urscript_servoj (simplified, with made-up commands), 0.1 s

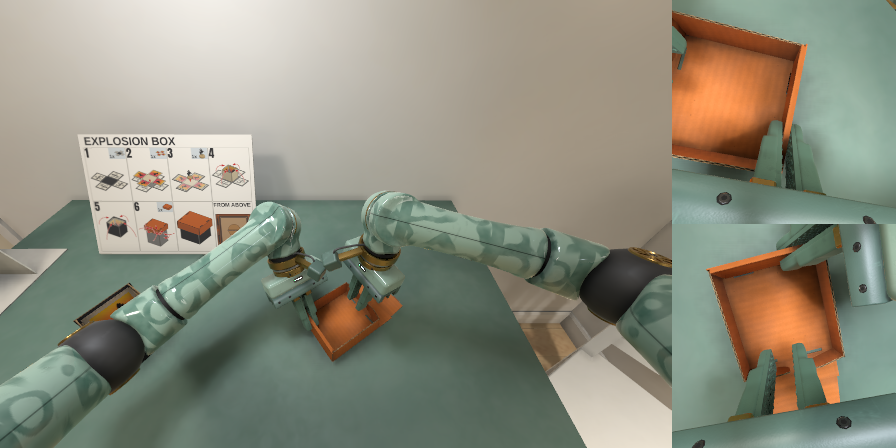R joints 79 26 -80 99 108 -101 -22, 469 -46 867, -3 20 -98, 83 56 8, 17. L joints 57 16 -53 83 123 -132 -41, 444 49 828, -39 -27 -88, -57 82 1, 6. Torso joints 283. Base. Camera 172 0 1326, 75 -1 -66, -1 -100 0
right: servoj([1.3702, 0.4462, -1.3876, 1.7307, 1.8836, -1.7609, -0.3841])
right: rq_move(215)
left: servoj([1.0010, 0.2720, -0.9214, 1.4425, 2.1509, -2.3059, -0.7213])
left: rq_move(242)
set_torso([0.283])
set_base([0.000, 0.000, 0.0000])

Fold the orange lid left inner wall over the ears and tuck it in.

right: servoj([1.2977, 0.4990, -1.3740, 1.9641, 1.6756, -1.6551, -0.2879])
right: rq_move(254)
left: servoj([0.9911, 0.2691, -0.9191, 1.4397, 2.1386, -2.3021, -0.7288])
set_base([0.000, 0.000, 0.0002])
